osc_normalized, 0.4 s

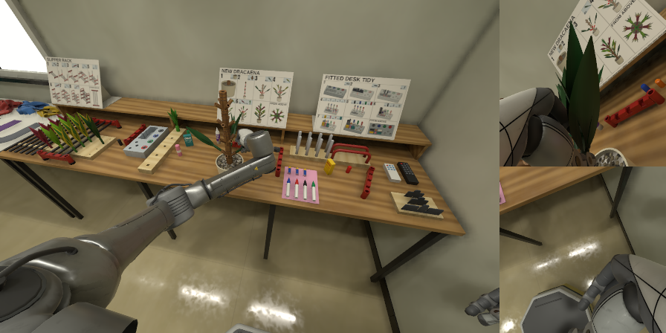R 297 -392 269, -35 75 -55, 47 -37 -80, 14, tips 15 29 134, 16 72 136, 7 47 80, -11 44 71. L 787 199 189, 22 38 -90, -86 -37 -36, 0, tips 17 -40 134, 17 -60 135, 7 -49 68, -11 -47 60. Base. Camera 135 16 714, 71 16 -69, 22 -98 0

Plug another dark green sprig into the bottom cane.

[0.000, 0.000, 0.000, 0.000, 0.000, 0.000, 0.73, 0.000, 0.000, 0.000, 0.000, 0.000, 0.000, 0.000, 0.000, 0.000, 0.000, 0.000, 0.000, -0.002, 0.030, -0.021, 0.000, 0.000, 0.000, 1.00, 0.000, 0.000, 0.000, 0.000, 0.000, 0.000, 0.000, 0.000, 0.000, 0.000, 0.000, 0.000, 0.000, 0.000, 0.000]
